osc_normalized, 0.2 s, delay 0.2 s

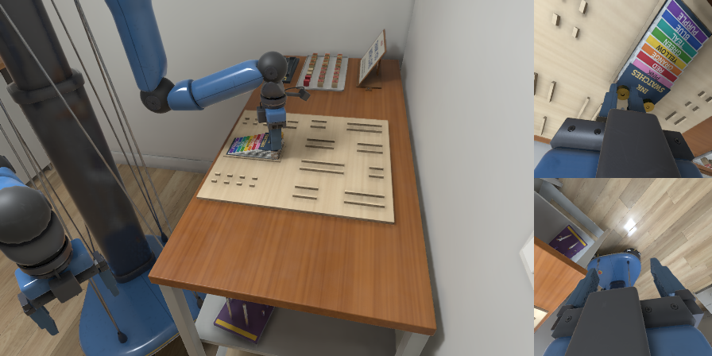R 474 -166 90, 0 0 -100, 0 -100 0, 94. L 308 430 62, 0 0 -100, -84 54 0, 22. Base. Camera 940 -117 626, -60 48 -64, 66 75 -5

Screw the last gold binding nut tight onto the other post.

[0.000, 0.000, 0.000, 0.000, 0.000, 0.000, -1.00, -0.004, -0.004, -0.003, 0.001, -0.001, 0.509, 0.27, 0.000, 0.000, 0.000]
